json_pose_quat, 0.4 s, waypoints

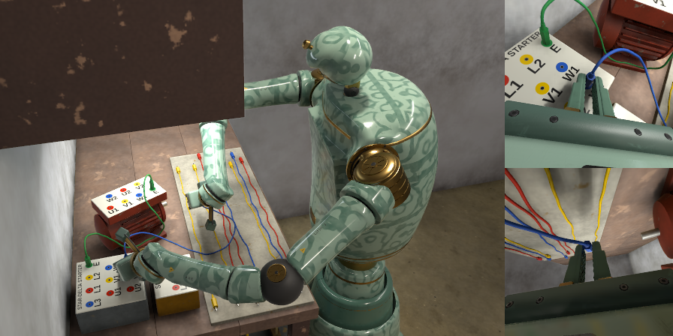R 471 -127 84, 21 -72 -66, 96 27 1, 12. L 666 119 99, 41 -70 -59, -85 -52 4, 12. Base. Camera 474 1096 1020, -11 -82 -56, -99 13 0
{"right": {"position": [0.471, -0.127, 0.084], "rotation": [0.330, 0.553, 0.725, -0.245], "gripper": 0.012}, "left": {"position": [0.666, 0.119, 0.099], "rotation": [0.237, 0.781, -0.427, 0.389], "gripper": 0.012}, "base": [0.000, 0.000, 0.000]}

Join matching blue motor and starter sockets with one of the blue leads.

{"right": {"position": [0.498, -0.122, 0.212], "rotation": [0.235, 0.700, 0.667, -0.105], "gripper": 0.000}, "left": {"position": [0.667, 0.119, 0.098], "rotation": [0.237, 0.782, -0.427, 0.388], "gripper": 0.000}}
